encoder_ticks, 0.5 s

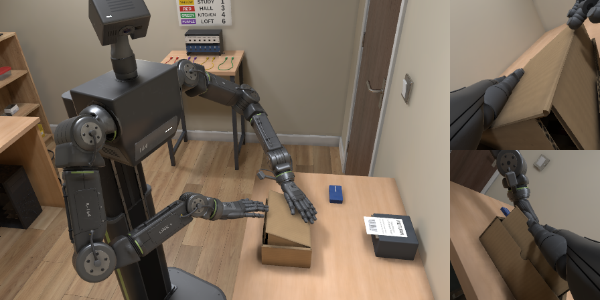R joints 22 32 -68 119 6 -45 33, 377 43 93, 21 26 -94, 63 71 33, 25, tips 46 87 62, 22 121 81, 2 129 85, -16 124 77, -33 103 72. L joints 29 55 -63 99 49 -16 23, 489 176 51, 11 -34 -93, -87 42 -26, 24, tips 48 -87 62, 21 -119 83, 4 -128 87, -15 -122 82, -33 -104 71. Torso joints 860. Base. Camera 805 -687 912, -46 71 -54, 86 51 -6
2299,2415,1278,3407,2117,1531,2426,25,46,87,62,22,121,81,2,129,85,-16,124,77,-33,103,72,2377,2677,1328,3170,2608,1863,2311,24,48,-87,62,21,-119,83,4,-128,87,-15,-122,82,-33,-104,71,860,0,0,2048

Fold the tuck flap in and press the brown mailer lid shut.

2426,2415,1247,3314,2313,1523,2328,24,47,87,62,21,121,81,3,128,85,-14,121,82,-34,103,72,2379,2674,1324,3167,2608,1853,2309,21,48,-87,63,20,-111,90,4,-128,86,-14,-121,82,-33,-104,71,860,0,0,2048
